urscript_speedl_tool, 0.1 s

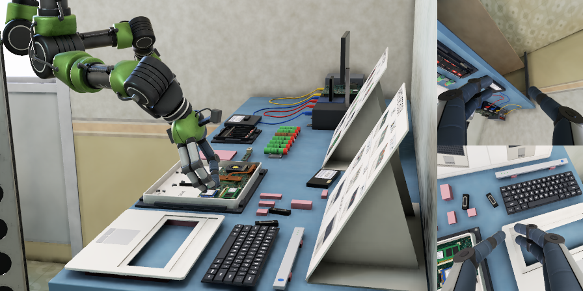R -27 409 1267, 37 88 -29, -44 -11 -89, 14, tips 0 -16 145, 12 15 146, -12 16 147. L -175 366 2122, 46 84 30, -60 4 80, 59, tips 0 39 146, 12 -37 147, -12 -37 147. Base. Camera 503, -1 26 97, 100 3 0

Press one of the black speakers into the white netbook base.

speedl(in_tool([0.073, -0.048, 0.018, -0.05, 0.31, -1.66]), a=5) # right
rq_move(225) # right
set_thumb([0.000, 0.000, 0.000]) # right
set_index([0.000, 0.000, 0.000]) # right
set_middle([0.000, 0.000, 0.000]) # right
speedl(in_tool([0.000, 0.000, 0.000, 0.00, 0.00, 0.00]), a=5) # left
rq_move(135) # left
set_thumb([0.000, 0.000, 0.000]) # left
set_index([0.000, 0.000, 0.000]) # left
set_middle([0.000, 0.000, 0.000]) # left
set_base([0.000, 0.000, 0.00])
